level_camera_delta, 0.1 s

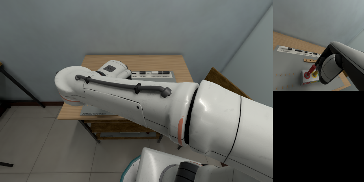R -99 431 404, 4 95 31, 46 -29 84, 0, tips 30 63 114, 24 68 177, 8 62 106, -14 57 94, -32 55 85. Camera 1435, 0 77 63, 100 0 0

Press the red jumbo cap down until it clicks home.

R500503499503500499500t500500500i499500501m500500500r500500500l500500500
